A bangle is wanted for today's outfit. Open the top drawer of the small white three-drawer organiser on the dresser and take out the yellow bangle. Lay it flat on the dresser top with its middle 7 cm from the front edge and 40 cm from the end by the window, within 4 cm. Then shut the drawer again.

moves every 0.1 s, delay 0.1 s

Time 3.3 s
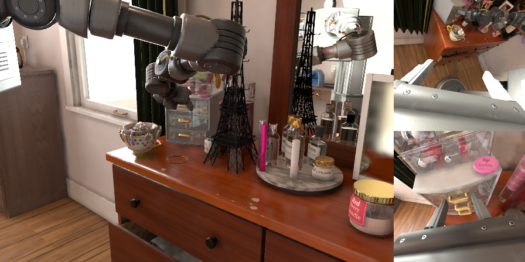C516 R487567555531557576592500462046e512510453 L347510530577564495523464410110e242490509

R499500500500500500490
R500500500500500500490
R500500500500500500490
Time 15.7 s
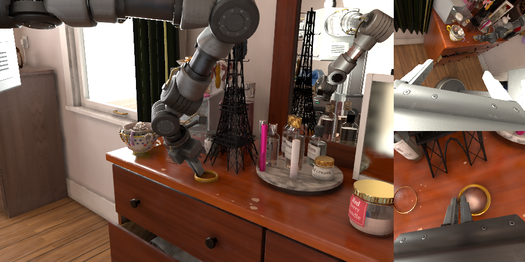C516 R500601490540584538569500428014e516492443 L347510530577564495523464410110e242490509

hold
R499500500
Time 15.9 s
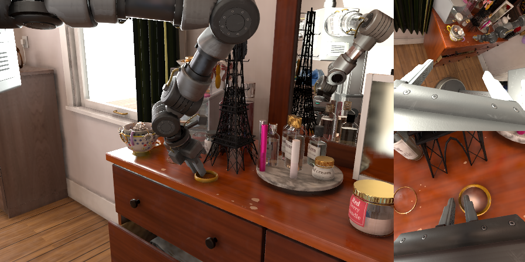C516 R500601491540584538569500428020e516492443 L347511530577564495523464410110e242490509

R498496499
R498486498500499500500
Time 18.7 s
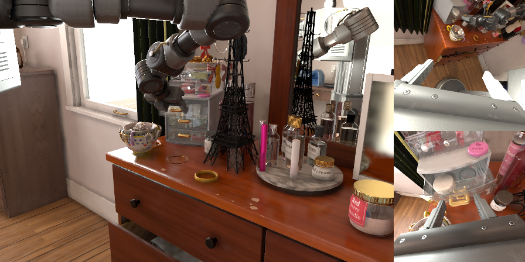C516 R481566543530561573593500462062e514491458 L347510530577564495523464410110e242490509

R511499528503500499500
R508499522
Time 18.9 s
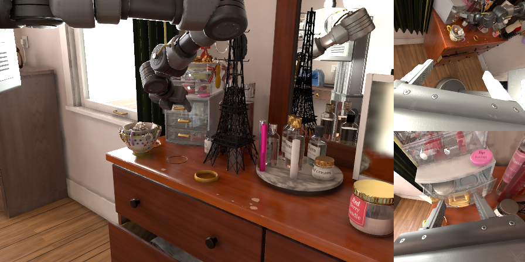C516 R484566550530559575593500462062e513491461 L347510530577564495523464410110e242490509

R506500515501500499500
R504499511
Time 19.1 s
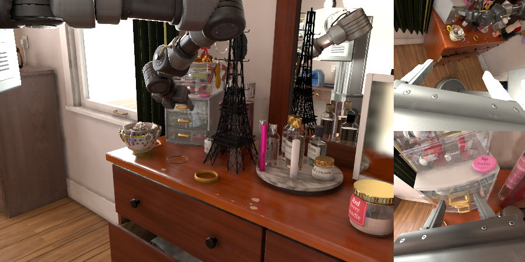C516 R486566554531558575593500462062e512492464 L347510530577564495523464410110e242490509

R503500506
hold
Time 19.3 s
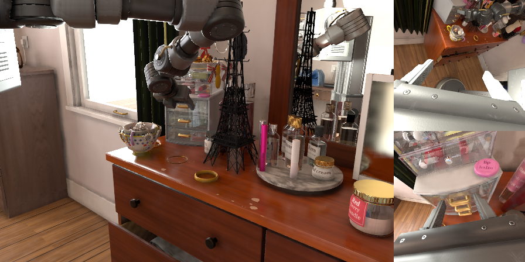C516 R486566556531558575593500462062e512492465 L347510530577564495523464410110e242490509

hold
R500499500
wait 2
R497494492
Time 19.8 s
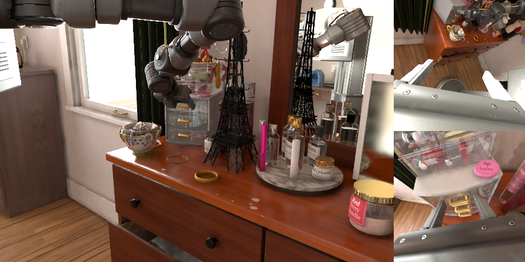C516 R487566556531558576593500462062e512492465 L347510530577564495523464410110e242490509

R493487483501500500519
R488478471
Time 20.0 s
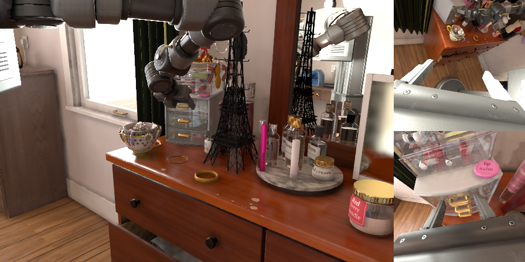C516 R486566555531558576593500462062e512492465 L347511530577564495523464410110e242490509

R485473463500500500540
R484470461
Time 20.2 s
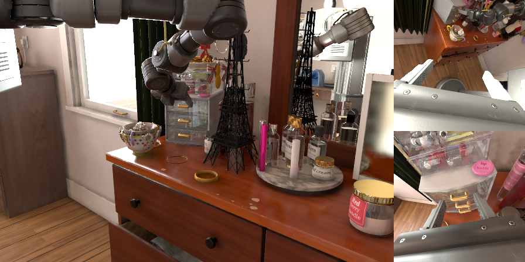C516 R484562550531557576593500462066e513491460 L347511530577564495523464410110e242490509

R484472464500500500530
R488478471
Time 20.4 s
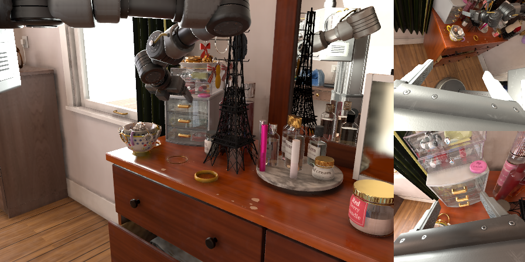C516 R481556542531557576593500462094e514489455 L347510530577564495523464410110e242490509

R493486480
R497492490
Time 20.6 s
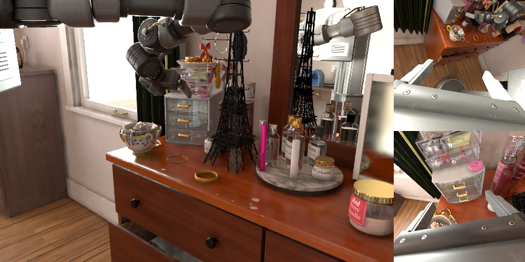C516 R478551536530557576593500463110e515488454 L347510530577564495523464410110e242490509

hold
hold
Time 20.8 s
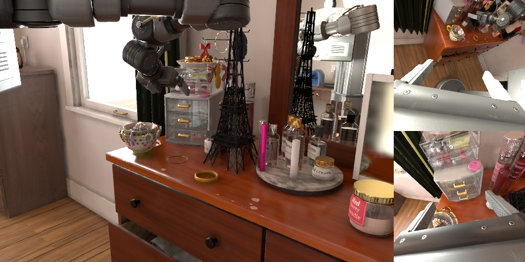C516 R477549533530557576593501463110e514487457 L347510530577564495523464410110e242490509

hold
hold
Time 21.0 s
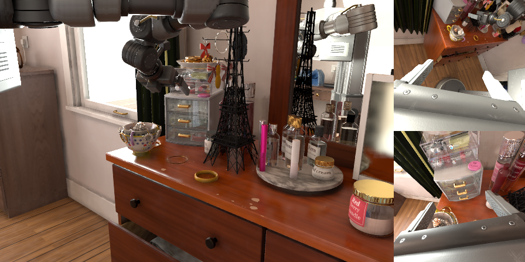C516 R477549533531557576593500462110e514487458 L347511530577564495523464410110e242490509

hold
R500500500
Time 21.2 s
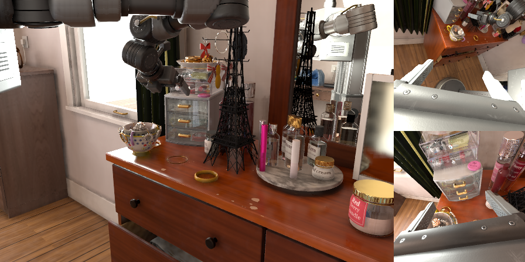C516 R477549533531557576593500462110e514487458 L347510530577564495523464410110e242490509

hold
hold
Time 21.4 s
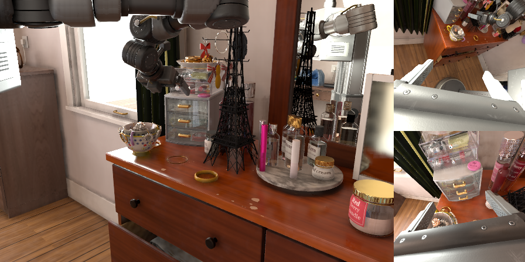C516 R477549533531557576593500462110e514487458 L347510530577564495523464410110e242490509

hold
hold
